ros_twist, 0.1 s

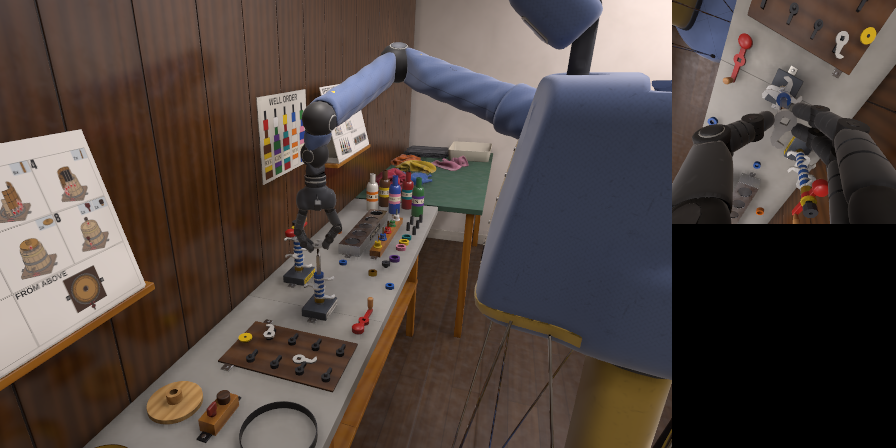R 651 10 228, 0 0 -100, 84 55 0, 22, tips 0 -24 176, 15 20 178, -15 21 178. Base. Camera 10 971 736, 48 -80 -36, -86 -51 -1

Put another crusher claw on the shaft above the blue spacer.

twist: {linear: {x: -0.011, y: 0.001, z: -0.042}, angular: {x: 0.00, y: 0.00, z: 0.00}}
gripper: {position: 0.007}
thumb: {thumb_x: 0.000, thumb_y: 0.000, thumb_z: 0.000}
index: {index_x: 0.000, index_y: 0.000, index_z: 0.000}
middle: {middle_x: 0.000, middle_y: 0.000, middle_z: 0.000}
cmd_vel: {linear: {x: 0.000, y: 0.000}, angular: {z: 0.00}}
